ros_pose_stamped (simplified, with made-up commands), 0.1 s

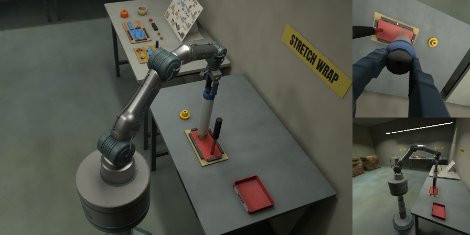R 675 109 411, 3 8 -100, 26 96 8, 46. Base. Camera -345 -797 1551, 46 52 -72, 79 -61 6
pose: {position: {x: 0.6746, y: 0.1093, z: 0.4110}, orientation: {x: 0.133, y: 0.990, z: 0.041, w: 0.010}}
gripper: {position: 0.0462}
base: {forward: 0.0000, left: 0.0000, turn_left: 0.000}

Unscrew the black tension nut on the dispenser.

pose: {position: {x: 0.6622, y: 0.1079, z: 0.4105}, orientation: {x: -0.145, y: 0.988, z: 0.043, w: -0.003}}
gripper: {position: 0.0363}
base: {forward: 0.0001, left: 0.0000, turn_left: 0.000}
